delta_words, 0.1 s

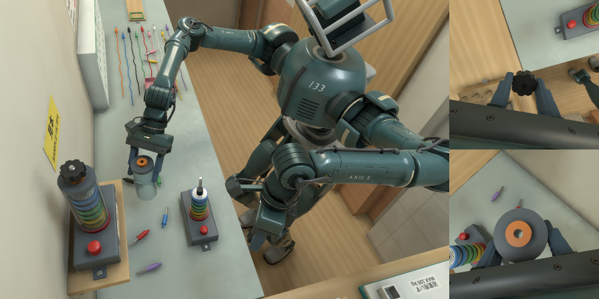R -160 690 510, -18 79 -58, -96 0 29, 59. L 121 599 296, -14 98 -14, 27 17 95, 35. Base. Camera 856, 7 74 66, 100 -9 0

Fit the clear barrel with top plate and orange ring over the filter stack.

R right 9 up 22 near 3 ccw 3 close 8 L right 0 close 35 B500500500
